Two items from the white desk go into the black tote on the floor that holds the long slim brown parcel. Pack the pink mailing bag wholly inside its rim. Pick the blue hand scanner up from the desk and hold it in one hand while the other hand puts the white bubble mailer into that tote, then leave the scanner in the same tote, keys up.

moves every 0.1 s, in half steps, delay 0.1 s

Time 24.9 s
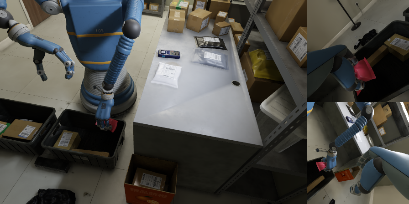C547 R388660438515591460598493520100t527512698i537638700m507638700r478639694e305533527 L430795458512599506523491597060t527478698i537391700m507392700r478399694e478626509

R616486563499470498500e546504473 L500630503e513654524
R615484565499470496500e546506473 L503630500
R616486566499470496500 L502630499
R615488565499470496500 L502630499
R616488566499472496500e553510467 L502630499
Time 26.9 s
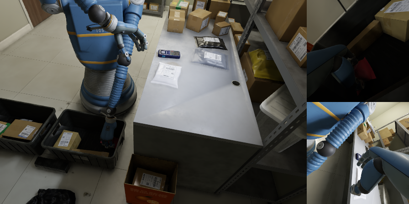C547 R483659499542588480551495586100t527512698i537638700m507638700r478639694e363536518 L430861458512599505523492597060t527478698i537391700m507392700r478399694e459703543

hold
hold
hold
hold
hold
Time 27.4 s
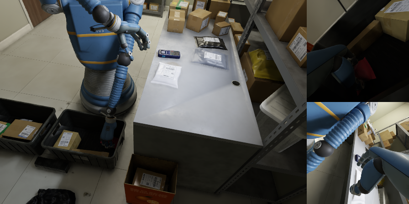C547 R486660501544588481549495587100t527512698i537638700m507638700r478639694e365537518 L430861458512599505523492597060t527478698i537391700m507392700r478399694e459703543

hold
hold
hold
hold
hold
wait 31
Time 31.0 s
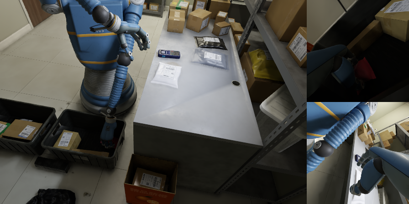C547 R486660501544588481549494587100t527512698i537638700m507638700r478639694e365537517 L430861458512599505523492597060t527478698i537391700m507392700r478399694e459703543

hold
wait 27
R511498512500496500500 Li500504499m500503499r501500500
R523500523500492500500e531512499 Lt499497500i500495500m500493500r500489501
R544504541500488500500e551518501 Lt499507500i500479500m500478500r500475501
R561506555499484498500e565522505 Lt499512500i500475500m501480500r500470500
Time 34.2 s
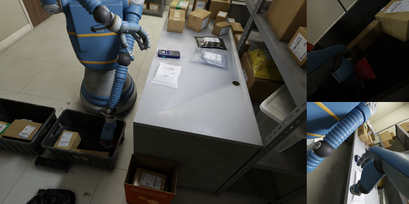C547 R487660503545588482547494588100t527512698i537638700m507638700r478639694e367538517 L430861458512599505523492597064t527478698i537388701m507389700r478396694e459703543

R578508568497480500500 Lt500511500i500477499m500476499
R586510574497478500500 Lt500508499i500484498r500484499
R590510579499476498500e573546489 L501494504t500503500i500495499m500492499
R590510579497476497500e564558473 Lt500499500i500501500r500494499
R588510580499476496500e562564470 Li500503501m500501500
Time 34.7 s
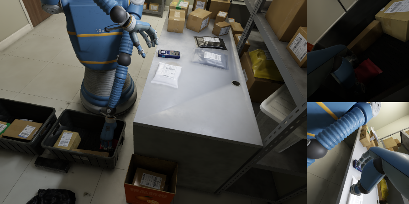C547 R504662517546588488533495594100t527512698i537638700m507638700r478639694e383542520 L430860458512599505523492597110t526493698i537356699m507358700r478360694e459703543

R587508578499476496500e564566476 Li500502500m500501500
R588510580499478496500e566576472
R588508577499478496500e566580475
R583508574500478494500e565584478
R575506565500480494500e561582482
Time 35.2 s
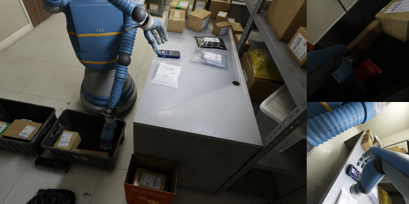C547 R524665535548588495515497599100t527512698i537638700m507638700r478639694e398556517 L430861458512599505523492597106t526491698i537359699m507359700r478358693e459704544

R559504552500484494500e545574479
R541502538500490494500e531560478
R521498521e514540480
Re501522483
hold
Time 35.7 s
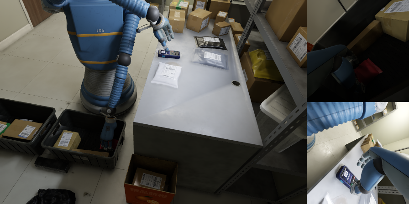C547 R537667546549587501504497600100t527512698i537638700m507638700r478639694e409568516 L430861458511599505523492597106t526491698i537359699m507359700r478358693e459704544

hold
hold
hold
hold
R496496501
R494496500
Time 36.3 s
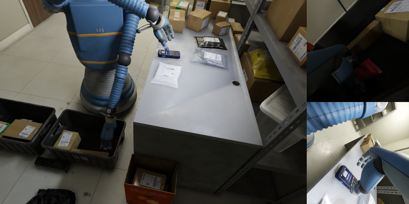C547 R537667546550586501504497600100t527512698i537638700m507638700r478639694e408569515 L430861458512599505523492597106t526491698i537359699m507359700r478358693e459704544

hold
hold
hold
hold
R506508500
R514520498e521542487
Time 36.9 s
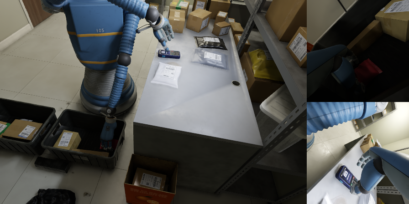C547 R536667545550586501504497600100t527512698i537638700m507638700r478639694e407569515 L430861458512599505523492597106t526491698i537359699m507359700r478358693e459704544

R529540496e525580468
R534554494500498500500e525618449
R530558495e518618450
R519554497499500498500e510598460
R506542500e503564473
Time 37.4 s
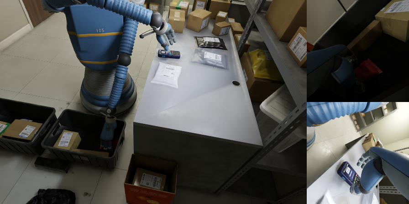C547 R542676544549587501503497600100t527512698i537638700m507638700r478639694e412585509 L430861458512599505523492597106t526491698i537359699m507359700r478358693e459704544

R498530501e499544480
R496518501
hold
hold
hold
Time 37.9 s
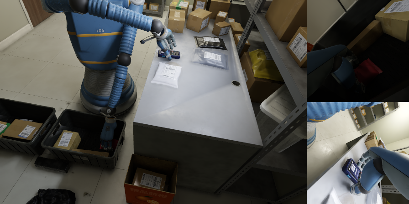C547 R543683544550587501503497600100t527512698i537638700m507638700r478639694e412593505 L430861458512599505523492597106t526491698i537359699m507359700r478358693e459704544

Rt500503500i500496500m500497500r500497500
Rt500511500i500488500m500488500r500488500
Rt500511500i500488500m500488500r500488500
Rt500511500i500488500m500488500r500488500
Rt499509500i500489500m500488500r500488500
Rt499509500i500495500m500495500r500495500
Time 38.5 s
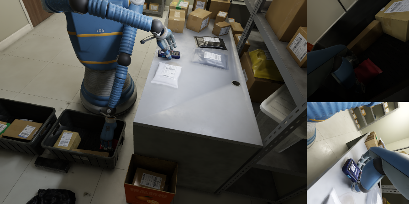C547 R543683544550587501503497600075t527524698i537624700m507625700r478626694e412593505 L430861458512599505523492597106t526491698i537359699m507359700r478358693e459703544

Rt500497500i500501500r500495500
Rt501505499i500497499m500499499r500496500
R498498501t501513498i500491499m500496499
Rt502521496i500487498m500494498
Rt501520497
